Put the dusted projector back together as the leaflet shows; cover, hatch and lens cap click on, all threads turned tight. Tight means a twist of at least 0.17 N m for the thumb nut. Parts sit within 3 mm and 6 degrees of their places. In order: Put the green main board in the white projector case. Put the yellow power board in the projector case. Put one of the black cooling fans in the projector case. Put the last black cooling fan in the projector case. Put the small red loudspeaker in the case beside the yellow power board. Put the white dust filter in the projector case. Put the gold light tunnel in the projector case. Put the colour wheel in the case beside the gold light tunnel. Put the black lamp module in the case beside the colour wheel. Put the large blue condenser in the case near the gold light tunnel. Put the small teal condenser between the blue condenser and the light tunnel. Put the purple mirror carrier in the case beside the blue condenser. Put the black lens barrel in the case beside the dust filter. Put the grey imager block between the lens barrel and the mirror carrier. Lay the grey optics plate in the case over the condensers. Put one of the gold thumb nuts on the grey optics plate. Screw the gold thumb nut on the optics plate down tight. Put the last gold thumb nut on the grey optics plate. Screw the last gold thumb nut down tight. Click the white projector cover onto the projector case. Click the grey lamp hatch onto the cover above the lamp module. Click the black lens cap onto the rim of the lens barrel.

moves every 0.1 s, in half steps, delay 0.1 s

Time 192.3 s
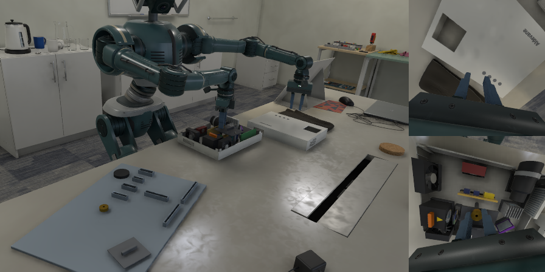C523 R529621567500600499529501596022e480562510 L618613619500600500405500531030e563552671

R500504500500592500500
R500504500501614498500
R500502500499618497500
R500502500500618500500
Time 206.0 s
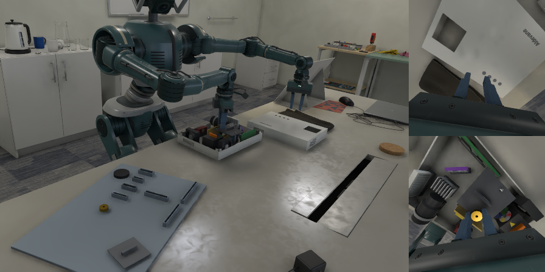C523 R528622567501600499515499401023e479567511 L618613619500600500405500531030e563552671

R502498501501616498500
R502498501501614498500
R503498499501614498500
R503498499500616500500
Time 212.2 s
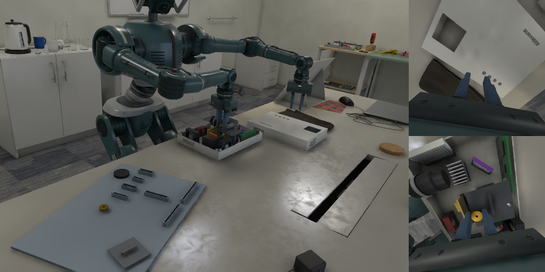C523 R528622567500600499562499421024e479565511 L618613619500600500405500531030e563552671

R502500501501616498500
R502498501500616500500
R502498501500616500500
R502498501500616500500
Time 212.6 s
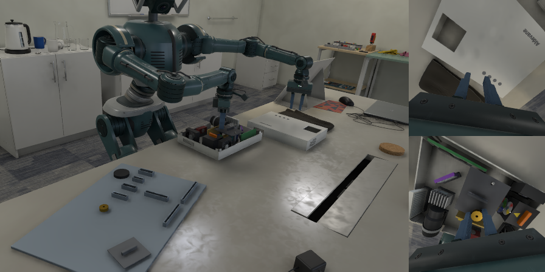C523 R528622567500600499484499401024e479568511 L618613619500600500405500531030e563552671

R503498499499616497500e496524505
R503498499498616499500
R503498499500608500500
R503498499501570498500
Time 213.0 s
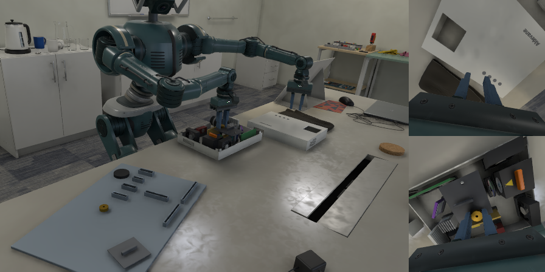C523 R528622568500600499416500445024e478572512 L618613619500600500405500531030e563552671

hold
hold
R501498498500500500500
hold
hold
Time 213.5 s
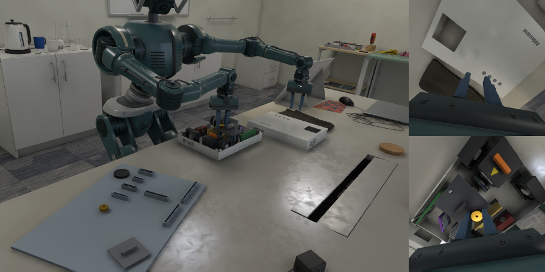C523 R528622568500600499404500474024e478574512 L618613619500600500405500531030e563552671

R501498498500500500510
R501498498500500500508
hold
hold
R500502500500492500500
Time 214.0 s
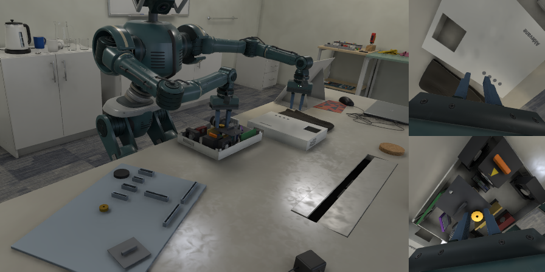C523 R529621567500600499403500474032e477574512 L618613619500600500405500531030e563552671

R499502502500454500500
R499500502500412500500
R500500500500390500500
R500500500500384500500
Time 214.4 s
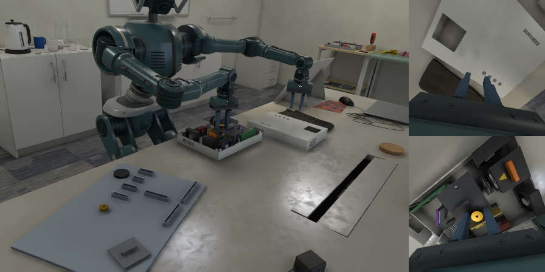C523 R528621568500600499416500446032e478572512 L618613619500600500405500531030e563552671

R500500500500384500500
R500500500500384500500
R500500500500384500500
R500500500500384500500
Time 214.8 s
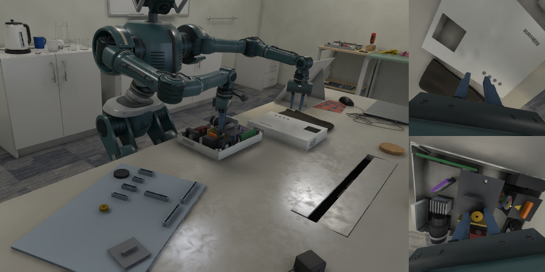C523 R529622567501600499484499401032e479568511 L618613619500600500405500531030e563552671

R500500500500386500500
R500500500500386500500
R500500500500384500500
R500500500500384500500
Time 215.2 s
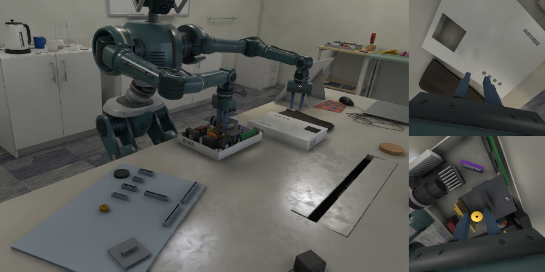C523 R529622567501600499562498422032e479564510 L618613619500600500405500531030e563552671

R500500500500386500500
R500498500500386500500
R499500502499384502500
R499500502499384502500
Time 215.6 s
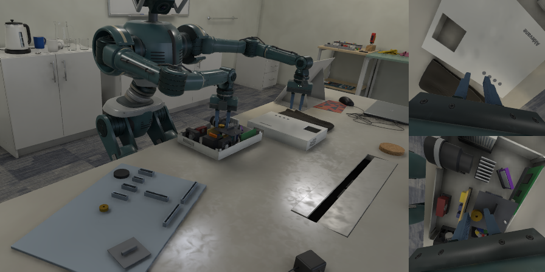C523 R529621567501600499600499493032e480561510 L618613619500600500405500531030e563552671

R500500500500384500500
R501500498500384500500
R500500500500384500500
R500500500500384500500
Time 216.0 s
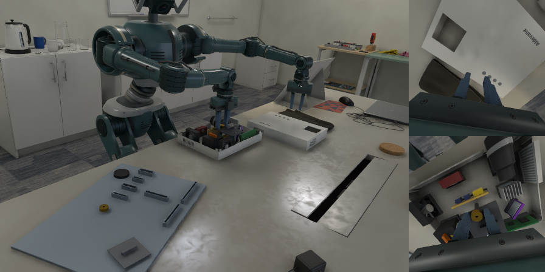C523 R529622567501600499573500569032e480559510 L618613619500600500405500531030e563552671

R500500500500386500500
R500500500500392500500
R500500500500430500500
hold
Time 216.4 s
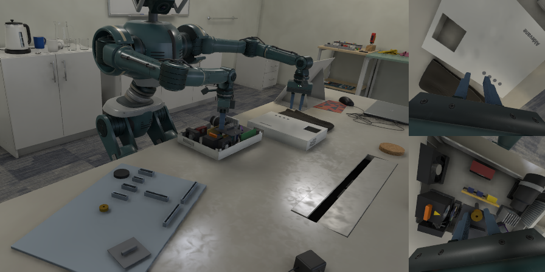C523 R529622567501600499500501600032e480557510 L618613619500600500405500531030e563552671

R500500500499496502500
R500500500499500502492
R500500500500500500500
hold
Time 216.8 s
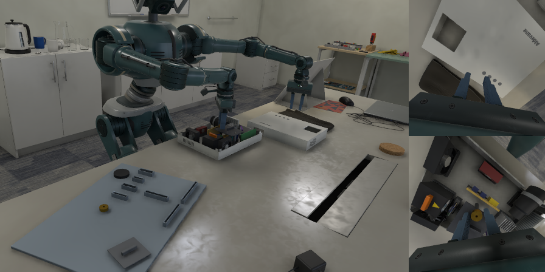C523 R529622567500600499488501599030e480557510 L618613619500600500405500531030e563552671

R499500502500500500492
hold
hold
R500500500500508500500
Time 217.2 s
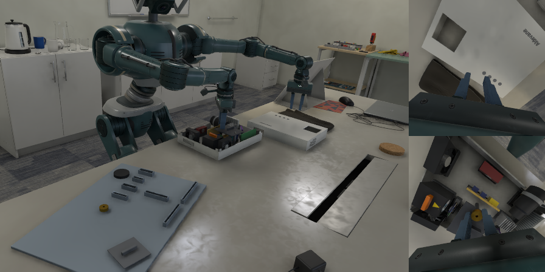C523 R529622567501600499488501599024e480557510 L618613619500600500405500531030e563552671

R500500500500546500500
R500500500500588500500
R500500500500610500500
R500500500500614500500
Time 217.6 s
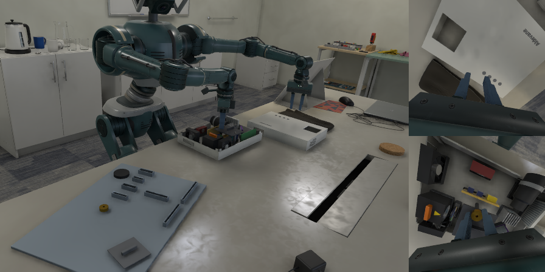C523 R529622567501600499520501598024e480557510 L618613619500600500405500531030e563552671

R500500500500616500500e499516502
R500500500500618500500
R500500500500616500500
R500500500500616500500
